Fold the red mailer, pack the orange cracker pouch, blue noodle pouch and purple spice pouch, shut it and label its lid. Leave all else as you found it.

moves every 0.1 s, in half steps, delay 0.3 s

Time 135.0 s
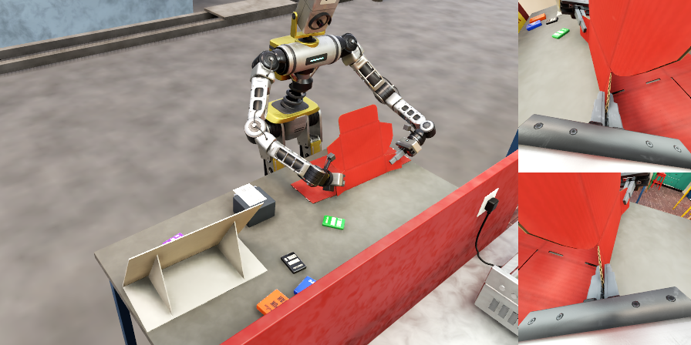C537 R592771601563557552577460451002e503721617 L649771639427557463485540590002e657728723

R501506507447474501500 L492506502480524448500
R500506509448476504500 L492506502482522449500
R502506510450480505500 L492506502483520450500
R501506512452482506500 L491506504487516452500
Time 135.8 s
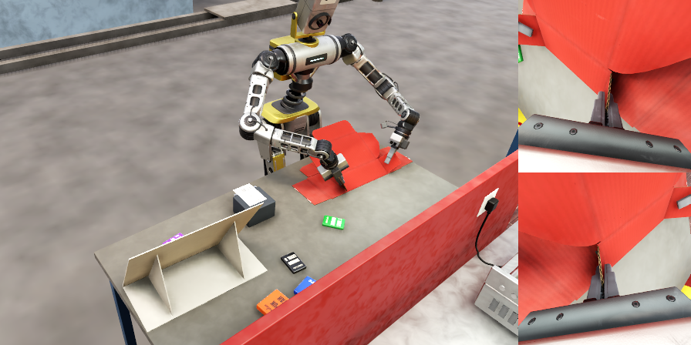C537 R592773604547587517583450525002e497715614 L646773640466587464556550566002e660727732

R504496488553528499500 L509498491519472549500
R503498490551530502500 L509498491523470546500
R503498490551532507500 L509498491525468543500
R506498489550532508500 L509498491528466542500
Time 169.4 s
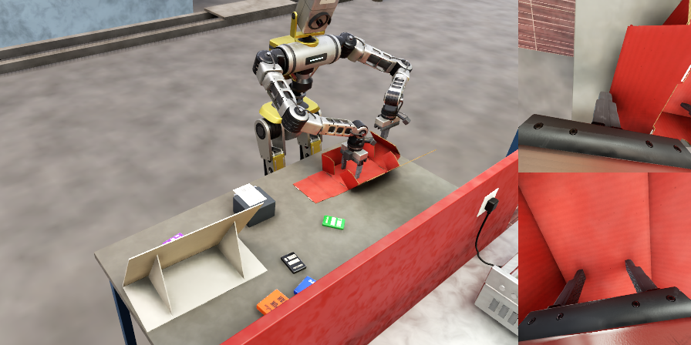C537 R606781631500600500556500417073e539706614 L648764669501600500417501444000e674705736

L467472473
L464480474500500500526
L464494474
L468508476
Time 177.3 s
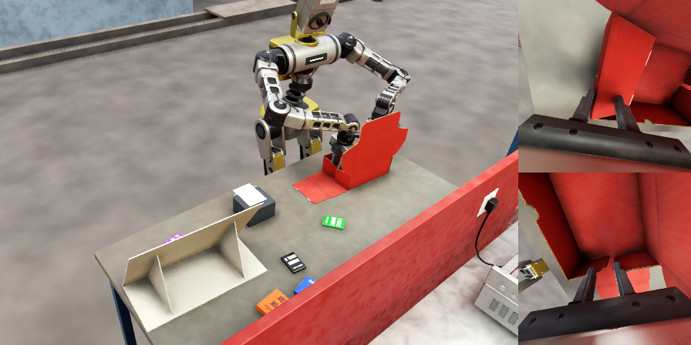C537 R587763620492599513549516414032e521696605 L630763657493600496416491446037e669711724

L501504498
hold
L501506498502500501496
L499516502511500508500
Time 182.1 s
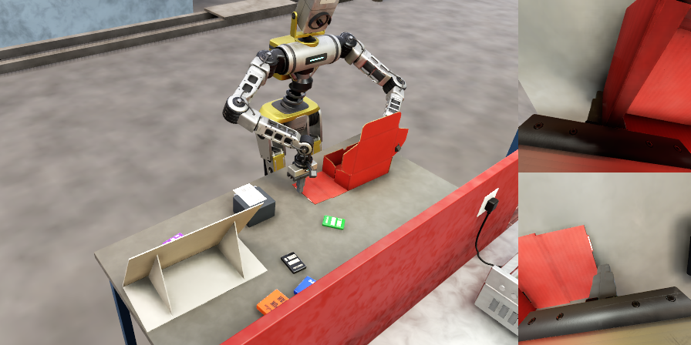C537 R548776593500600499416499445000e483695610 L632779659485596524416500445009e663716713

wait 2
R503502499
hold
R501502498
hold
R501502498
R502508496
R503518495
R503524495500498500500
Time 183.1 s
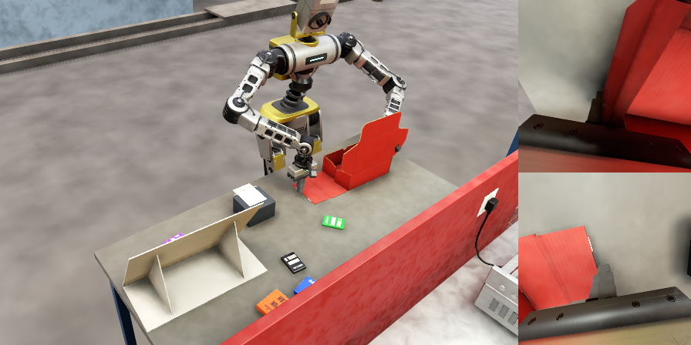C537 R548776592500600499416499445000e484695610 L632779659485596524416500445009e663716713

R505526496500496500500
R510520498
R517510507
R519506510
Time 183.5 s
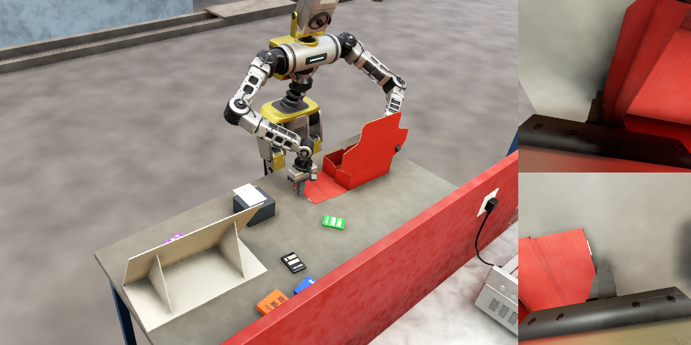C537 R548780592500600499417499444000e485697610 L632779659485596524416500445009e663716713

hold
R511498506
R512482507
R516464508
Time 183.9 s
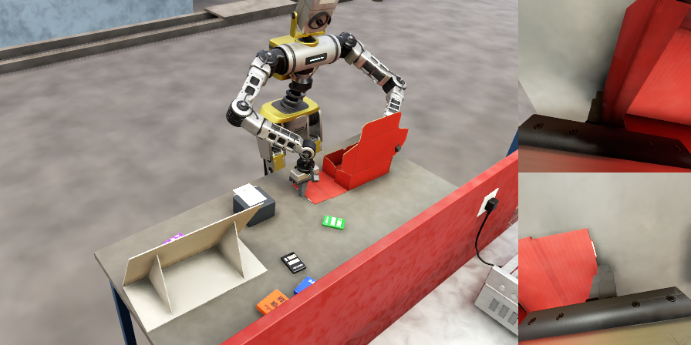C537 R550781592498600498417498444000e487698610 L632779658485596524416500445009e663716713

R523452512
R531452519
R538456522
R544462528
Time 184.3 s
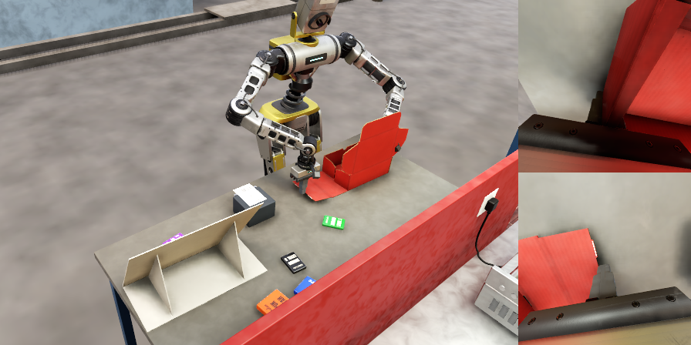C537 R551778593498600498417498444000e486697610 L632779659485596524416500445009e663716713

R549470531e526492489
R554480535e533496488
R555494536e540504489
R550502533
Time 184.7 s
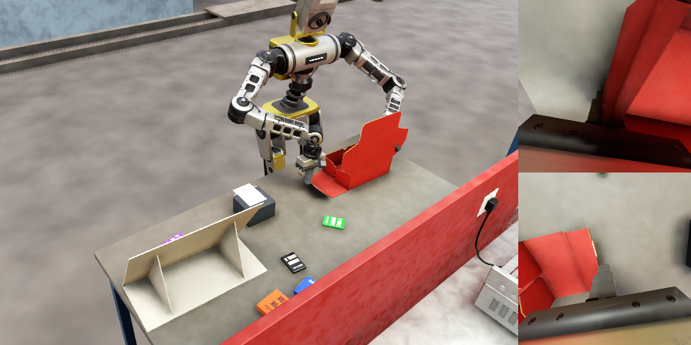C537 R556766597498600498417497445000e488694608 L632779659485596523416501445009e663716714

R547508532
R532520529
R513530523
R492538519
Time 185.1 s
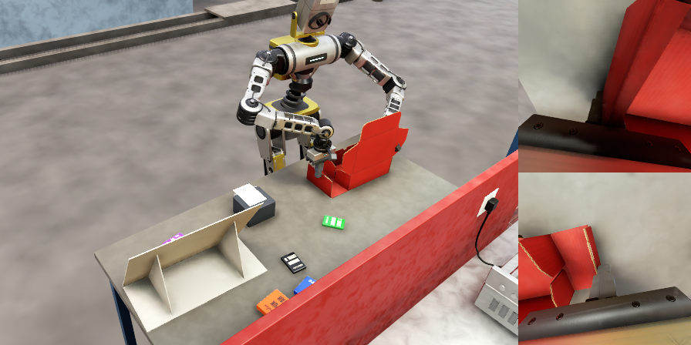C537 R567765604499600499417499444000e496694606 L632779659485596523416500445009e663716714

R476542515
R469542511
R470542509
R479540509
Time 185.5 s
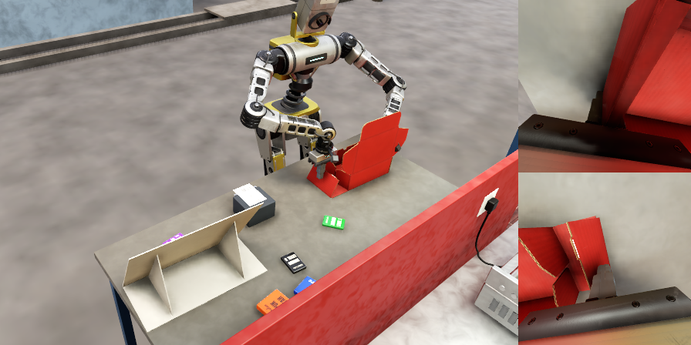C537 R569771609500600499417499444000e500698606 L632779659485596523416500445009e663716714

R485540508
R492534507
R498524508
R504500505
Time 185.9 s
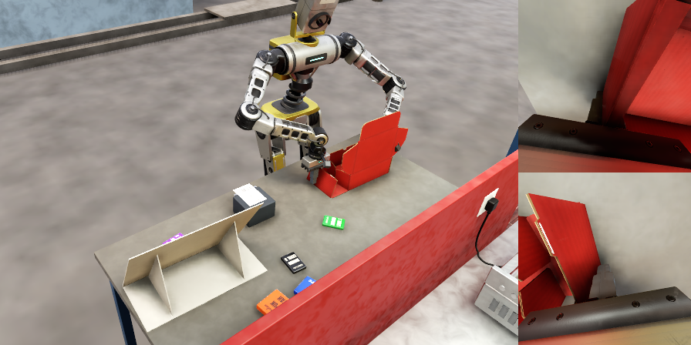C537 R563778610500600498417499444000e495700608 L632779659485596523416500445009e663716714

R507484504
R511466506
R517456507e502478492
R521454511
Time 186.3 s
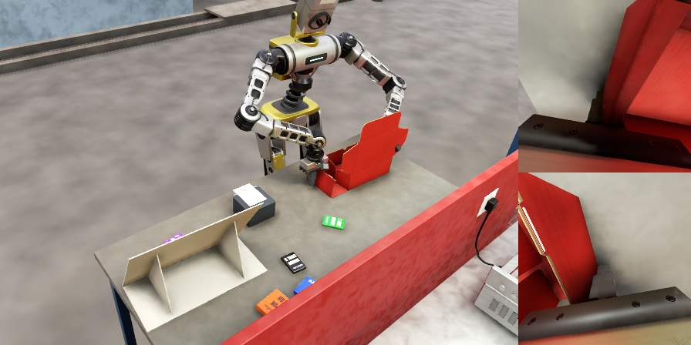C537 R562781611499600499417499444000e494702609 L633779659485596524416501445009e663716713

R526454514
R532456517
R534458521
R534458521
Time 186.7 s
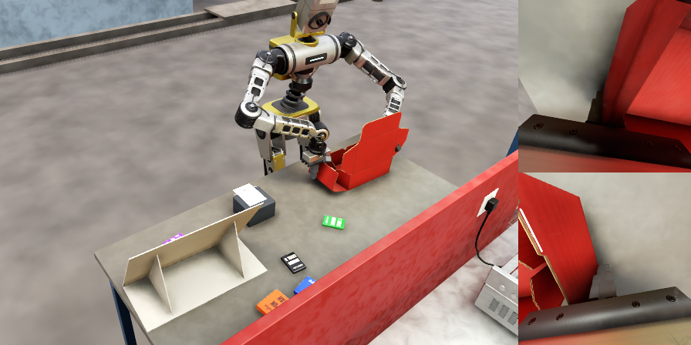C537 R564772612499600498417498444000e495698607 L633779659485596524416501446009e663716713

R531458519 L491514509
R530460516501498498513
R534462518
R536470521503500499524
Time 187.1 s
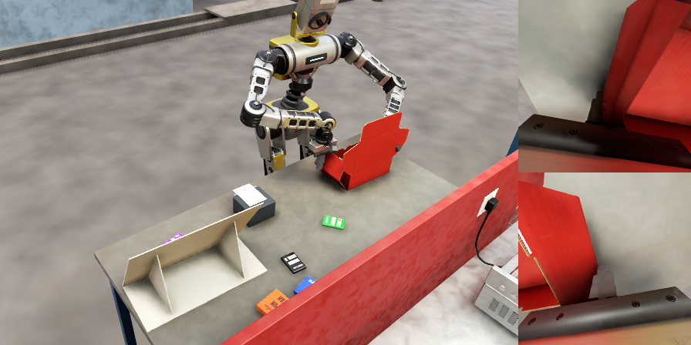C537 R570763617499600499417499444000e499696606 L633779659485596524416500446009e663716714

R537476524
R538488522500500500526e540496497
R536502521e541500499
R527508517
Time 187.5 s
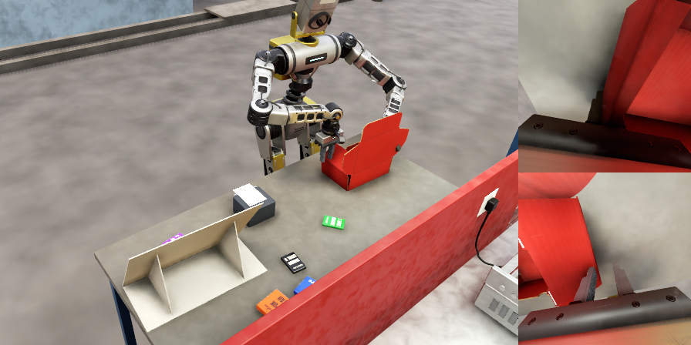C537 R576755621500600500417500444030e506695605 L632779659485596524417500445009e663716713

R514506508
hold
hold
hold
